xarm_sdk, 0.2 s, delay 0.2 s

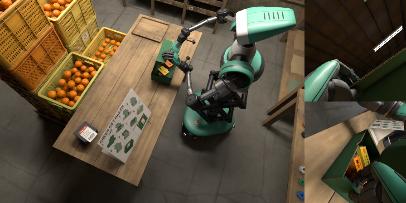R 493 -120 73, 38 -4 -92, 0 100 -5, 4, tips 15 36 123, 22 54 124, 5 55 125, -12 55 122, -27 53 110. L 527 38 240, 99 2 -12, -12 1 -99, 0, tips 16 -40 124, 23 -52 125, 4 -52 125, -12 -52 121, -27 -50 108. Base. Camera 282 1014 1409, 15 -43 -89, -94 -34 1
right.set_servo_cartesian([493.2, -119.6, 72.6, -177.2, 22.5, -179.1])
right.set_gripper_position(35)
right.move_thumb(15.1, 35.5, 123.5)
right.move_index(21.5, 54.0, 124.2)
right.move_middle(4.8, 54.9, 124.7)
right.move_ring(-12.4, 55.3, 121.7)
right.move_little(-27.4, 53.0, 109.5)
left.set_servo_cartesian([527.2, 38.4, 239.9, -96.6, 0.8, -89.2])
left.set_gripper_position(0)
left.move_thumb(15.6, -40.0, 123.9)
left.move_index(23.0, -52.1, 124.6)
left.move_middle(4.2, -52.4, 124.8)
left.move_ring(-11.9, -51.7, 121.1)
left.move_little(-26.8, -49.8, 108.4)
base.move(0.0, 0.0, 0.0)

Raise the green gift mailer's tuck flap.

right.set_servo_cartesian([492.7, -119.4, 70.5, -177.2, 22.2, -179.3])
right.set_gripper_position(0)
right.move_thumb(20.1, 66.6, 108.5)
right.move_index(20.0, 39.2, 117.6)
right.move_middle(4.9, 46.0, 120.5)
right.move_ring(-11.4, 49.4, 118.7)
right.move_little(-27.5, 53.0, 109.5)
left.set_servo_cartesian([499.4, 37.1, 236.9, -98.3, 0.5, -89.0])
left.move_thumb(19.6, -71.5, 107.6)
left.move_index(19.6, -36.8, 117.7)
left.move_middle(5.1, -43.4, 120.3)
left.move_ring(-11.3, -46.7, 118.9)
left.move_little(-26.3, -48.8, 108.2)
base.move(0.0, -0.1, 0.0)
